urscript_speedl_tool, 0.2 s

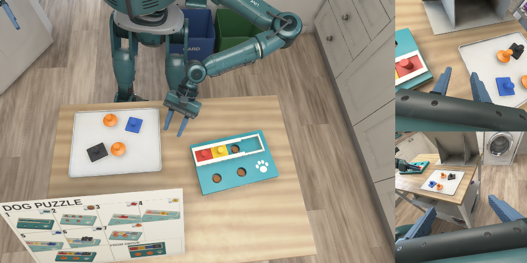R -582 633 595, 47 51 -72, -84 0 -55, 110. L -31 784 349, -31 71 -63, -90 0 45, 40. Base. Camera 876, 6 91 40, 100 -7 0

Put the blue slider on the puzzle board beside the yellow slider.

speedl(in_tool([0.000, 0.000, 0.000, 0.00, 0.00, 0.00]), a=5) # right
rq_move(0) # right
speedl(in_tool([0.021, 0.177, 0.016, -0.48, -0.02, 0.50]), a=5) # left
rq_move(162) # left
set_base([0.000, 0.000, 0.00])
